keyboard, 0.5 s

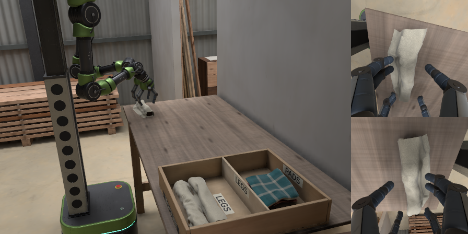R -204 614 1937, -7 99 8, -93 -3 -36, 65, tips 0 -42 146, 12 40 147, -12 41 147. L -249 617 2047, 1 99 -12, 93 4 36, 66, tips 0 42 146, 12 -41 147, -12 -41 147. Base. Camera 685, -2 35 94, 100 4 0

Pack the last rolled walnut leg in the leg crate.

R> a2 f10 w5 L> a1 f8 w1
